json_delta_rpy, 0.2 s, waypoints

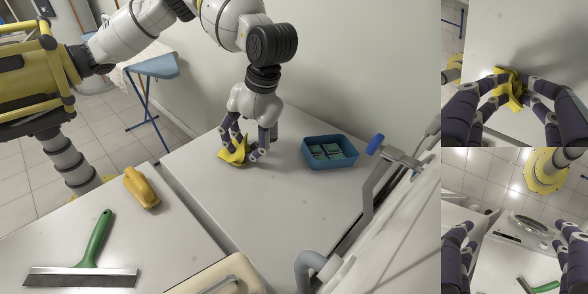R 567 -163 964, 0 0 -100, -48 88 0, 202, tips 30 -117 235, 29 116 235, -29 116 235, -29 -116 235. L 777 628 889, -14 -7 -99, 89 43 -16, 24, tips 29 25 235, 29 -24 234, -29 -24 234, -29 24 235. Camera 1188 292 1396, -62 37 -69, 54 84 -4

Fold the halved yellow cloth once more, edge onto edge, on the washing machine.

{"right": {"position": {"x": 0.2, "y": 0.1, "z": -0.1}, "index": {"index_x": 0.0, "index_y": -0.1, "index_z": 0.0}, "middle": {"middle_x": 0.0, "middle_y": -0.1, "middle_z": 0.0}}, "left": {"position": {"x": 6.4, "y": 2.8, "z": 1.3}, "grip": 0.29, "thumb": {"thumb_x": 0.5, "thumb_y": 20.4, "thumb_z": 0.5}, "index": {"index_x": 0.0, "index_y": -21.4, "index_z": 0.5}, "middle": {"middle_x": 0.0, "middle_y": -21.3, "middle_z": 0.5}, "ring": {"ring_x": 0.0, "ring_y": 21.4, "ring_z": 0.0}}}
